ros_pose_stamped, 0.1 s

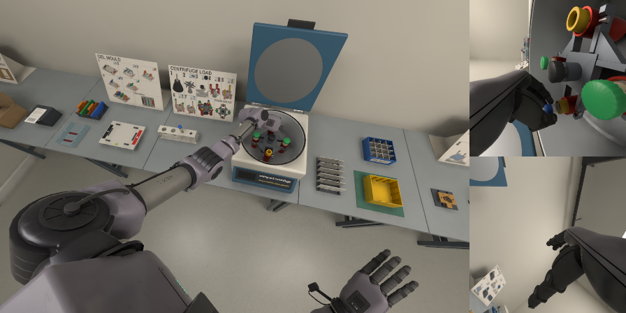R 414 -302 393, 87 -42 -24, 41 38 83, 96, tips 15 -12 123, 26 105 124, 5 106 125, -16 106 122, -40 102 103. L 746 260 190, 67 21 -71, -26 96 4, 20, tips 15 -29 124, 22 -63 125, 5 -64 125, -12 -42 56, -28 -39 51. Base. Camera 205 42 930, 32 29 -90, 68 -73 0
right_pose: {position: {x: 0.4138, y: -0.3015, z: 0.3932}, orientation: {x: 0.531, y: 0.582, z: 0.174, w: 0.591}}
right_gripper: {position: 0.0960}
right_thumb: {thumb_x: 0.0150, thumb_y: -0.0121, thumb_z: 0.1231}
right_index: {index_x: 0.0259, index_y: 0.1054, index_z: 0.1244}
right_middle: {middle_x: 0.0050, middle_y: 0.1064, middle_z: 0.1253}
right_ring: {ring_x: -0.0161, ring_y: 0.1062, ring_z: 0.1217}
right_little: {little_x: -0.0397, little_y: 0.1020, little_z: 0.1032}
left_pose: {position: {x: 0.7460, y: 0.2596, z: 0.1899}, orientation: {x: -0.116, y: 0.917, z: 0.068, w: 0.376}}
left_gripper: {position: 0.0195}
left_thumb: {thumb_x: 0.0150, thumb_y: -0.0292, thumb_z: 0.1243}
left_index: {index_x: 0.0219, index_y: -0.0629, index_z: 0.1253}
left_middle: {middle_x: 0.0050, middle_y: -0.0645, middle_z: 0.1251}
left_ring: {ring_x: -0.0117, ring_y: -0.0417, ring_z: 0.0559}
left_little: {little_x: -0.0275, little_y: -0.0392, little_z: 0.0513}
base: {forward: 0.0000, left: 0.0000, turn_left: 0.000}

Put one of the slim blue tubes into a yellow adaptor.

right_ring: {ring_x: -0.0161, ring_y: 0.1062, ring_z: 0.1218}
left_gripper: {position: 0.0250}
left_thumb: {thumb_x: 0.0150, thumb_y: -0.0272, thumb_z: 0.1243}
left_index: {index_x: 0.0218, index_y: -0.0663, index_z: 0.1253}
left_middle: {middle_x: 0.0050, middle_y: -0.0665, middle_z: 0.1251}
left_ring: {ring_x: -0.0117, ring_y: -0.0412, ring_z: 0.0559}
left_little: {little_x: -0.0276, little_y: -0.0386, little_z: 0.0512}
base: {forward: 0.0000, left: 0.0002, turn_left: 0.000}
